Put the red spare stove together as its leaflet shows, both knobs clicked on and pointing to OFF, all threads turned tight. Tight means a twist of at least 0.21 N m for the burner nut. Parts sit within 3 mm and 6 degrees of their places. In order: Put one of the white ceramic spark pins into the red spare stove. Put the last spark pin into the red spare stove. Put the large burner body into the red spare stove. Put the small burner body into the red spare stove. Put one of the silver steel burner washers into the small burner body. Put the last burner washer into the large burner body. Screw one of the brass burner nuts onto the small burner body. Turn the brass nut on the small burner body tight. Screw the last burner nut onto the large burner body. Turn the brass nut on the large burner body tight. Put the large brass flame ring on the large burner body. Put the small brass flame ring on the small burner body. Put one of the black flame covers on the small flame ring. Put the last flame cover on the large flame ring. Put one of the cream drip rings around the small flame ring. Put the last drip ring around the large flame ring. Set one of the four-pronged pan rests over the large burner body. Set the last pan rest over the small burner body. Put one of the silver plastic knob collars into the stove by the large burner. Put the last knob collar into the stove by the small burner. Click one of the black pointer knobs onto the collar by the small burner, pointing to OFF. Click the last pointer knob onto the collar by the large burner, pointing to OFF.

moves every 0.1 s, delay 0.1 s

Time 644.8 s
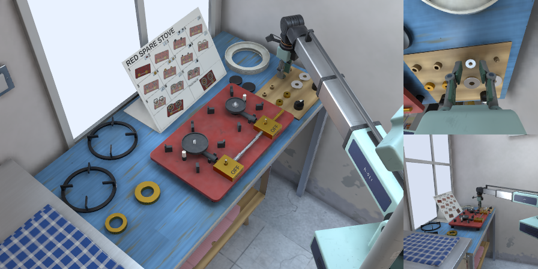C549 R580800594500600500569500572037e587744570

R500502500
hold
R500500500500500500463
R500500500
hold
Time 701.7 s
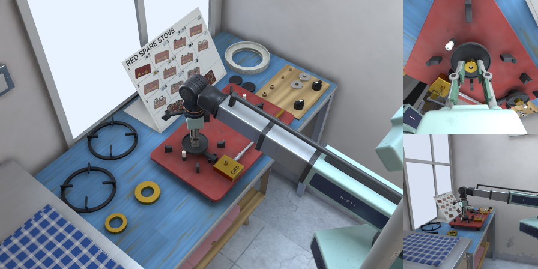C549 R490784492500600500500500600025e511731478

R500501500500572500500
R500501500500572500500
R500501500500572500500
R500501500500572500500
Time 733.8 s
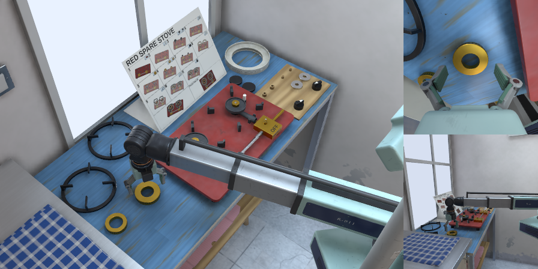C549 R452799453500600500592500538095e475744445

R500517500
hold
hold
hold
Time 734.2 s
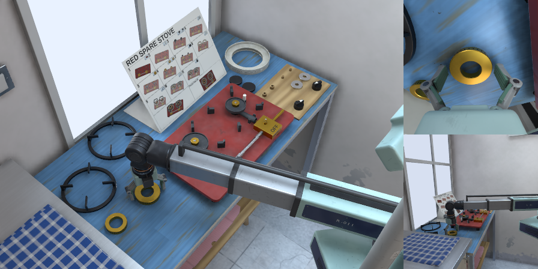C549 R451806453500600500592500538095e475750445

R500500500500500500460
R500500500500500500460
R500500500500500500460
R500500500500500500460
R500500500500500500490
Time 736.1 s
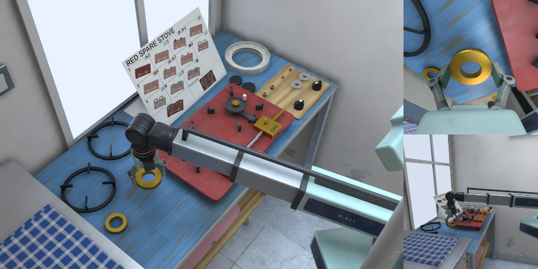C549 R455786456500600500592500538082e478732448

R542479542
R545489545
R545495546
R545498546
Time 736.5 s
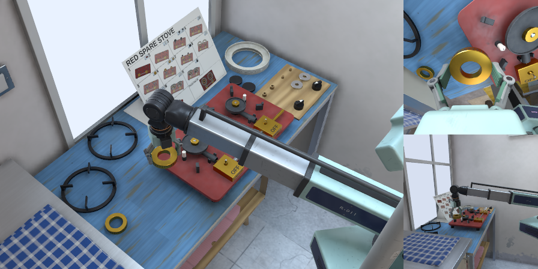C549 R468777470500600500592500538082e490725459

R544500545
R542502543
R534505535
R525507525
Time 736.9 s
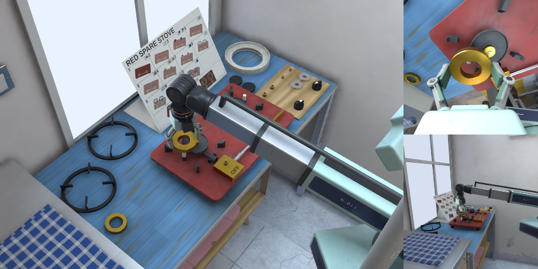C549 R484777485500600500592500538082e504725472

R514505514
hold
hold
hold
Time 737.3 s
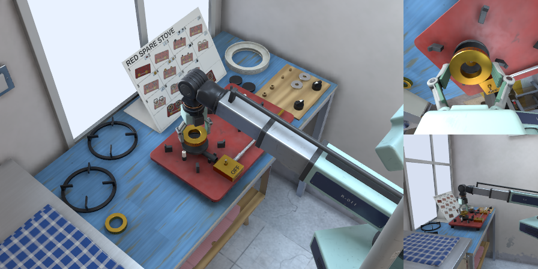C549 R490779492500600500592500538082e510726478

R500508500
R501515500
R501519500
R501517500
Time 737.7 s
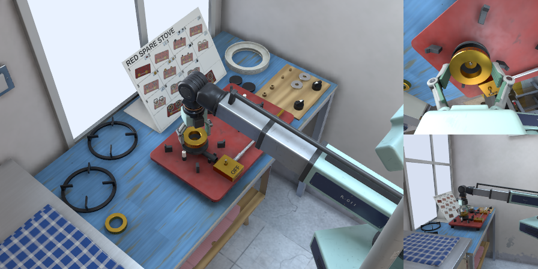C549 R490782492500600500592500538082e510728478

R500513500
R500509500
hold
hold
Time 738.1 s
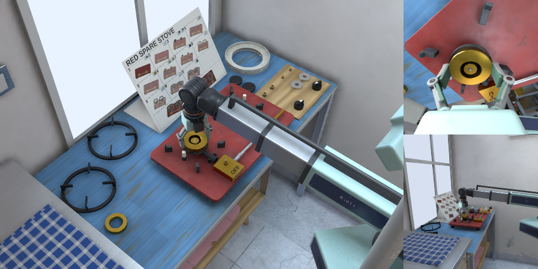C549 R490787492500600500592500538082e511733478

hold
R500501500500500500511
hold
hold
hold
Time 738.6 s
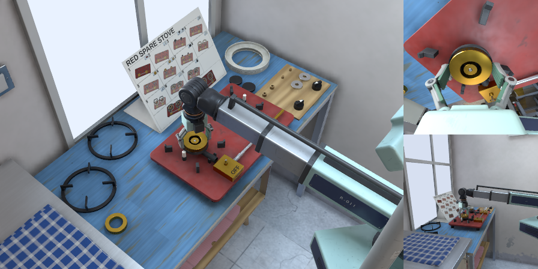C549 R490787492500600500592500538092e511734478

hold
hold
R497489497500498500500
R493479492500494500500
R481476478500485500500
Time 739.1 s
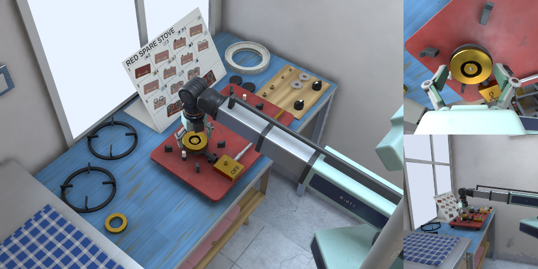C549 R490786492500600500592500539093e510733478

R469480465500476500497
R460487455500469500500
R456492450500465500495
R455495449500464500500
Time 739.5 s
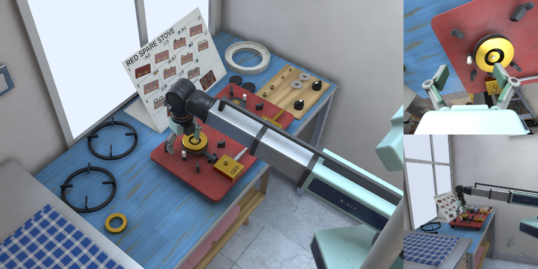C549 R479779480500600500577500564088e502727469

R454497448499464500500
R454499449499464500500
R454500449499464500497
R454500449500464501500
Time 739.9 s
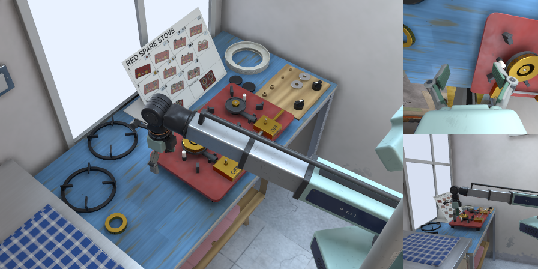C549 R464778462501600500543500590086e488726455

R455501448500465501500
R455502449500465501500
R456505450499465500496
R457510452499466500500
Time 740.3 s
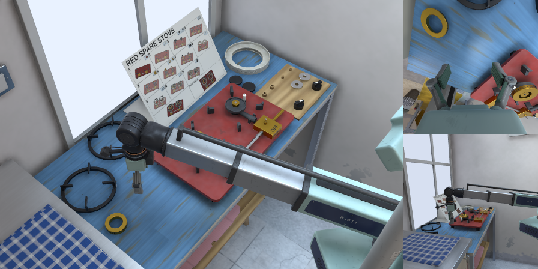C549 R448779445500600500502500600082e473726440

R459515453500468500500
R463524458500471500500
R468531464500475500500
R478535476499483500500
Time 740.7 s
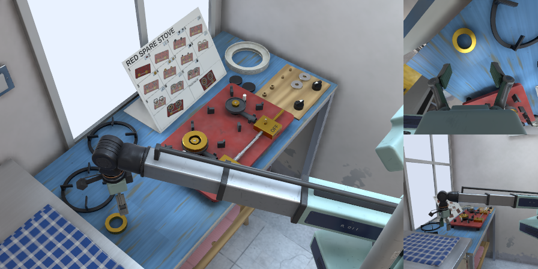C549 R434785430500600500465500594081e459730426

R488532486499490501500
R495521494
hold
R500502499500500500500
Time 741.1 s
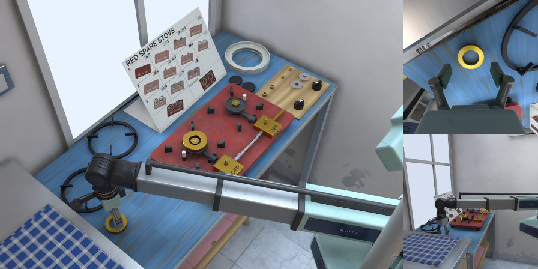C549 R429794425500600500454500589081e454739421

R500500500
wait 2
R500507500
R500514500
R500521500
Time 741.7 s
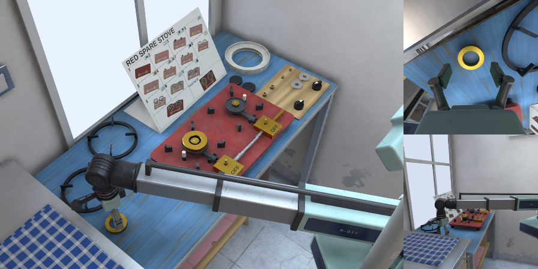C549 R429795425500600500454500589081e454740421

R500523501
R500521501
R500517500
R500511500
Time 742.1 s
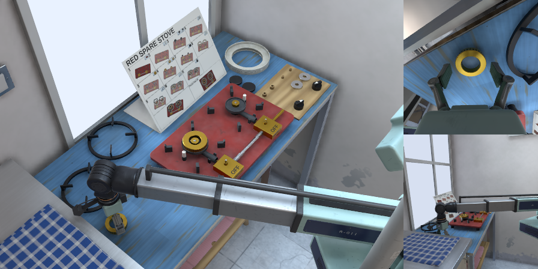C549 R429802425500600500454500589081e454746421

hold
hold
hold
R500500500500500500460
R500500500500500500460
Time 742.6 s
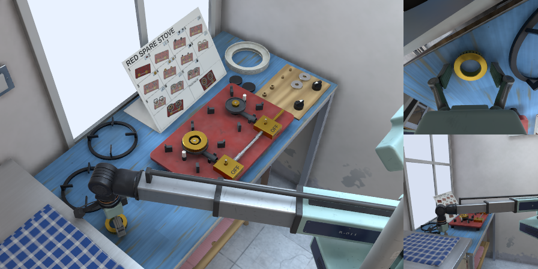C549 R429805425500600500454500589081e454749421

R500500500500500500460
R500500500500500500460
R500500500500500500460
R500500500500500500490
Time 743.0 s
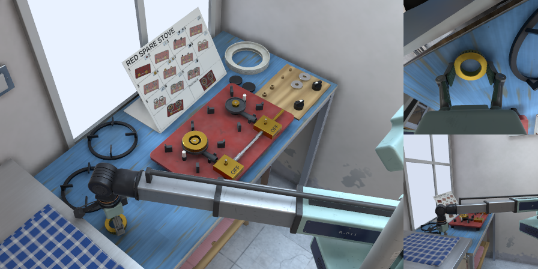C549 R429805425500600500454500589063e454749421

R500500500500500500490
R500500500500500500490
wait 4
R500489500
R501478501
R504461504
R508450509
R515446518500501500500
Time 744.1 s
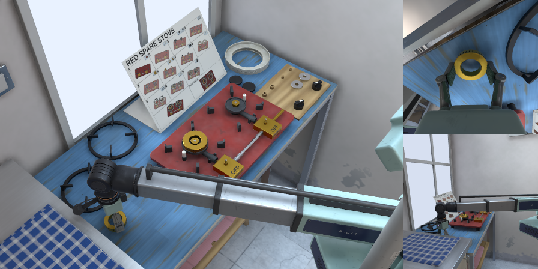C549 R430799425500600500454500589063e454743421

R523449526
R530458536500502500500
R536467542500502500500
R539478546500502500500
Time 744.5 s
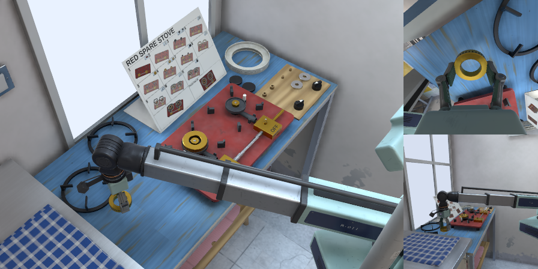C549 R436782433500600500455500589063e461728428

R542486548500502500500
R543492550501502500500
R543496550501502500500
R543498550500503499500
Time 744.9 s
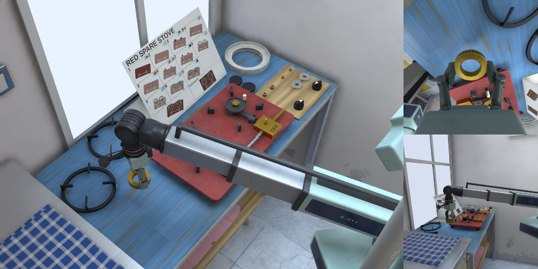C549 R450776449500600500457500590063e474723442

R543499550
R543500551500502500500
R543500550501502500500
R543500550501502500500
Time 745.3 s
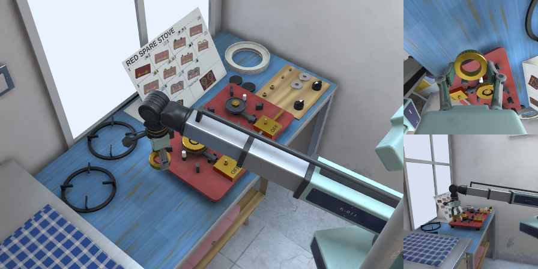C549 R465775466500600499459501591063e488723457

R543499550501503500500
R543499551
R543499551500502500500
R543500550500502499500
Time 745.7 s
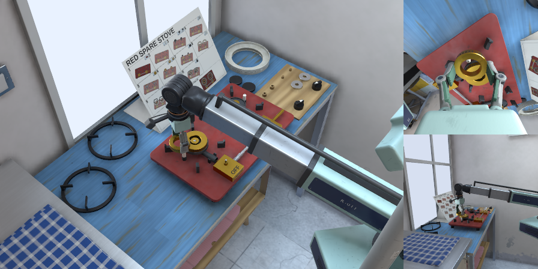C549 R480775484499600500462500593063e502723471

R544500550500503499500
R544500550
R543499551501502500500
R543499550501502500500
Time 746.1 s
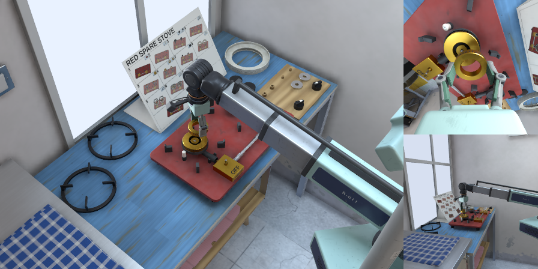C549 R496776501500600499465500594063e515723486

R543499550500502500500
R543500549500503500500
R542501549
R540502547501502499500
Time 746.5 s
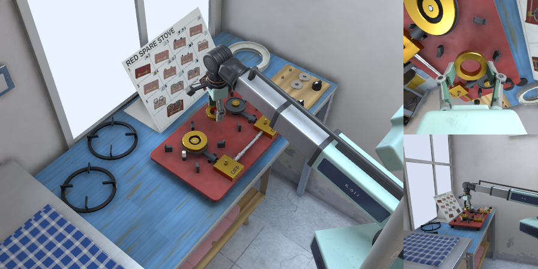C549 R511775518499600499467500594063e528723501

R538503545501502499500
R532505537
R524506528
R514504516500501500500
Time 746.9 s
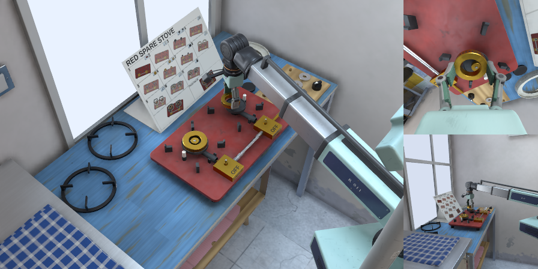C549 R524777533500600500469500595063e539724514

hold
hold
hold
R501508500
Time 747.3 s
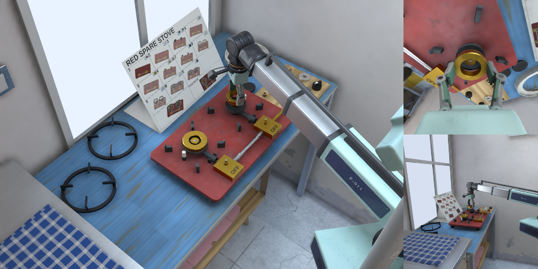C549 R527778537500600500470500595063e542725518

R501515500
R501519500
R501517500
R501513499
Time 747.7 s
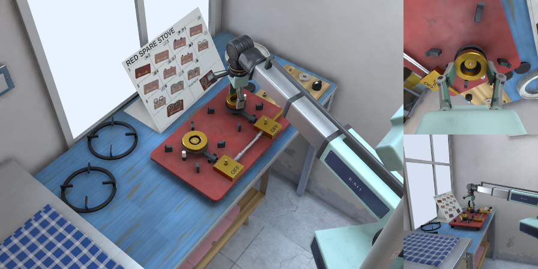C549 R528783538500600500470500595063e542729518

R500509500
hold
R500502500
hold
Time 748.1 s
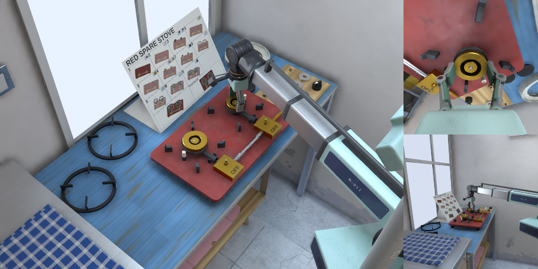C549 R528786537500600500470500595063e542732517

hold
R500501500500500500514
hold
hold
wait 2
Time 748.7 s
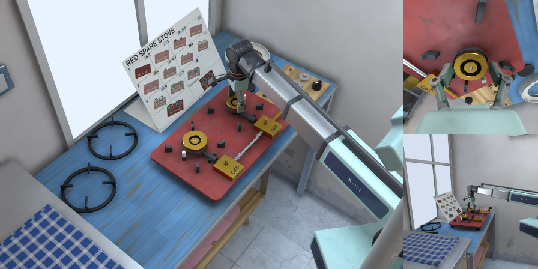C549 R528786537500600500470500595077e542732517

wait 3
R501490503500501500500
R504481510500502500497
R510479526500506500500
R516484543500510500494
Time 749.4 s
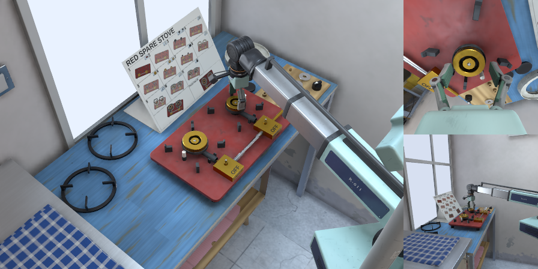C549 R528782539500600500472500596077e543730518

R521492556500513500500
R523496562500514500497
R524501562500515500500
R523506561500515500500
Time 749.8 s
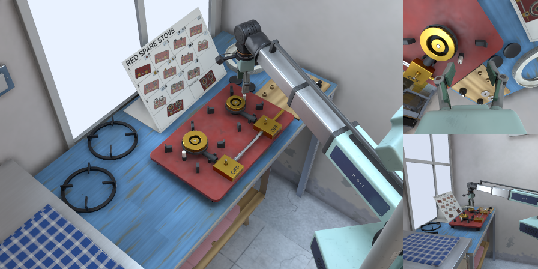C549 R536779558500600500486500599068e547726534

R522516556500514500500
R518524548501511500500
R513529533501507499500
R508529519501504499497
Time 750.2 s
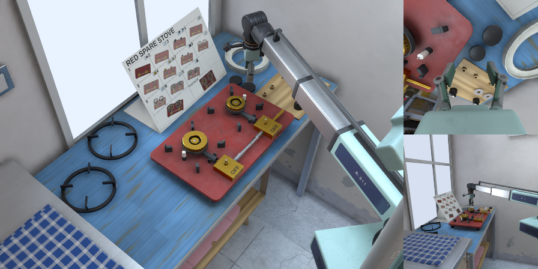C549 R543785576499600500502500600068e554730553

R503520508
R501510503500501500500
hold
hold
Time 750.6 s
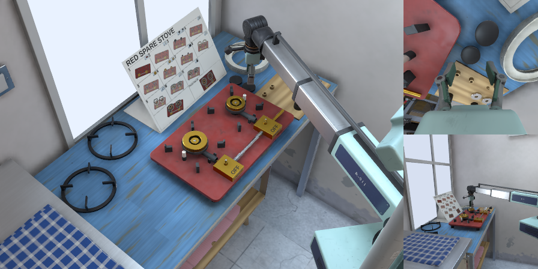C549 R544791580500600500504500600065e555737557

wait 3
R500508500
R500517499
R499526499
R499528500
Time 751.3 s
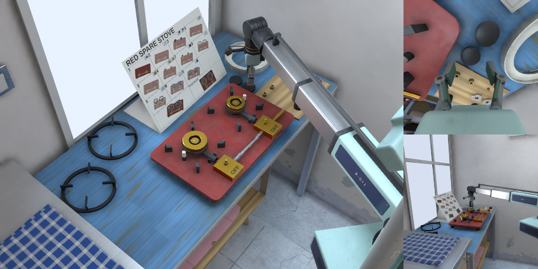C549 R544794580500600500504500600065e555739557

R500526500
R500521500
R500513500
hold
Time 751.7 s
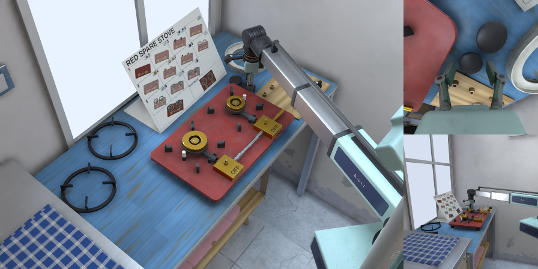C549 R544803580500600500504500600065e555747557

hold
hold
R500500500500500500460
R500500500500500500460
R500500500500500500460
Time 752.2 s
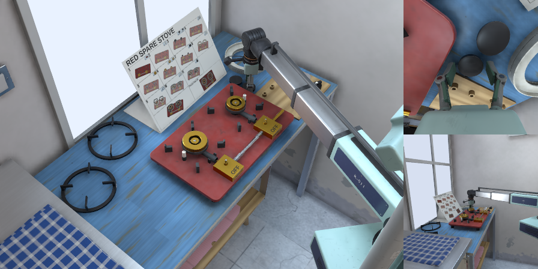C549 R544804580500600500504500600065e555748557

hold
R500500500500500500460
R500500500500500500490
R500500500500500500490
R500500500500500500490
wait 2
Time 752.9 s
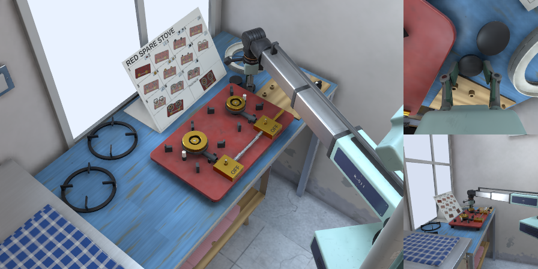C549 R544804580500600500504500600052e555748557

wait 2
R500489500
R500476500
R500459498
R499447495
R495441486
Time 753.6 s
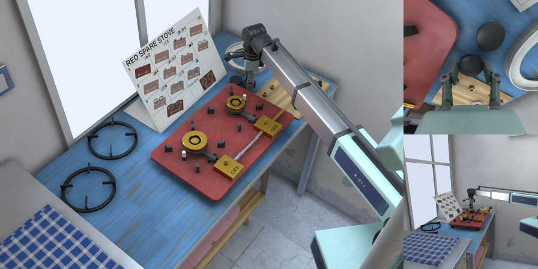C549 R544798579500600500504500600052e555742557

R490442476
R485454461
R480468449
R478482441500500500500
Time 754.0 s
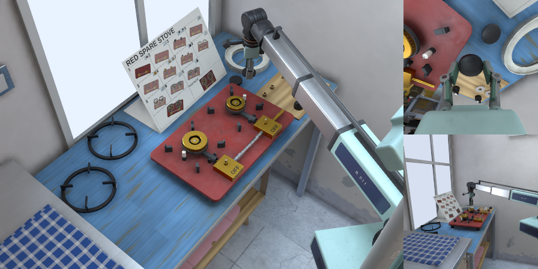C549 R541778572500600500504500600052e552725550

R476492438
R476499438
R478503441
R481506452
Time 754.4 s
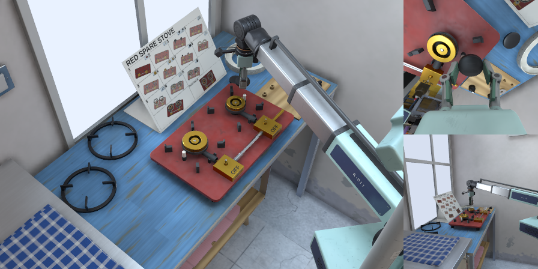C549 R533774552500600500504500600052e546722531

R486507464
R492506480
hold
hold
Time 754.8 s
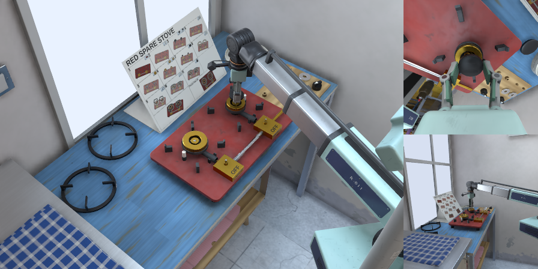C549 R527776538500600500504500600052e542724518

R500500500
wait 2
R500506500
R501511500
R501513500
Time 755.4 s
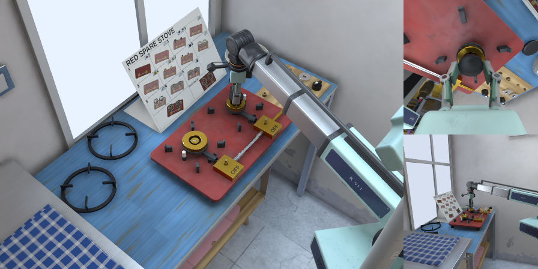C549 R527777537500600500504500600052e542724518

R501511500
R500509500
R500507500
R500505500
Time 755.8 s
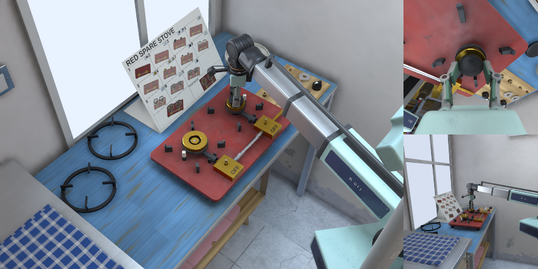C549 R528781537500600500504500600052e542728517

hold
hold
hold
R500500500500500500512
hold
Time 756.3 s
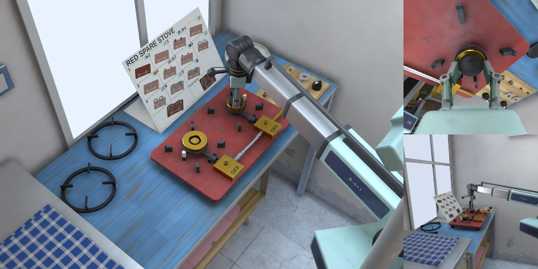C549 R528782537500600500504500600052e542729517

hold
hold
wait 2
R500491504500502500500
R500483511500506500500
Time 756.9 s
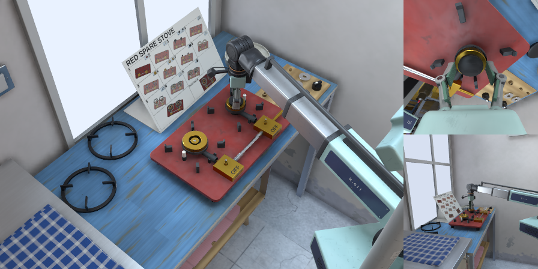C549 R528782537500600500504500600064e542729517

R502481529500514500500
R503486546500522500500
R504492559500527500500
R504496563500530500500
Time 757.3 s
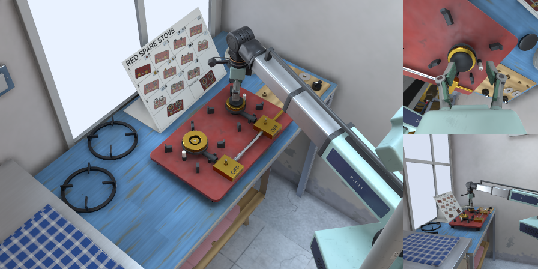C549 R528777545500600500518500598064e542724525

R505499565500531500500
R504501565500531500500
R504506563501530500500
R504513560501528500500
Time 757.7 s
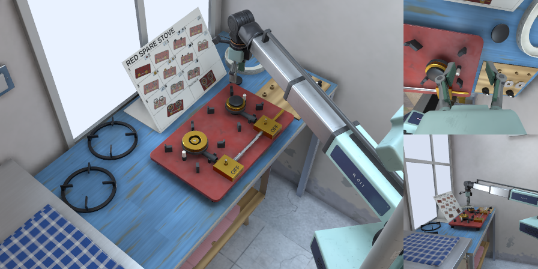C549 R530776567500600499552501586064e542723546

R504525552501525500500
R503533542500520500500
R502535527500513500500
R501531515500507500500
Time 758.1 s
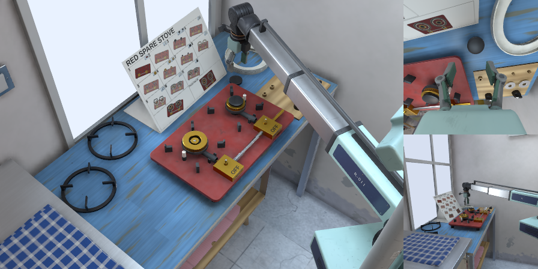C549 R531783586500600500575500566064e543729564

R500520506
hold
R500503500
hold
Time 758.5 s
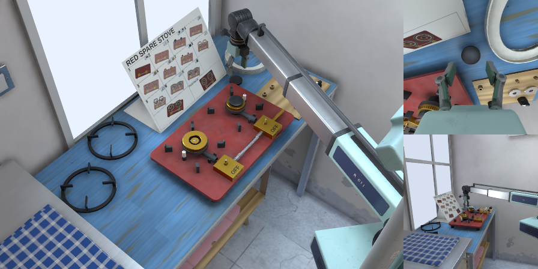C549 R531791590500600500579500561064e543736568

hold
hold
R500508500
R500517500
R500526500
